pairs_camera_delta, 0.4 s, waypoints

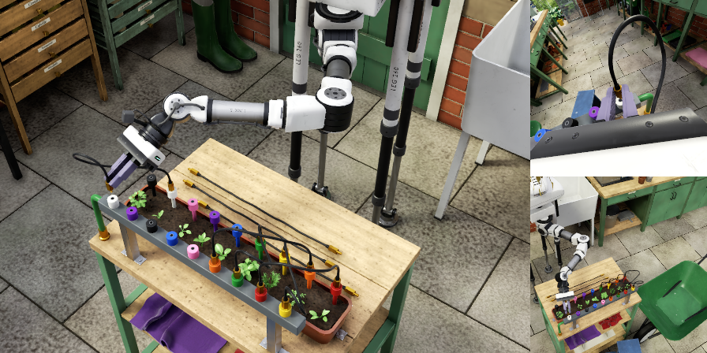R -349 7 1542, -67 74 -4, -64 -55 55, 13. Base. Camera 2199, -1 -70 -72

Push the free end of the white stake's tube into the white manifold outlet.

position x=+2 y=+17 z=+9 rotation rx=-0.1 ry=-0.5 rz=+0.6 grip=-13
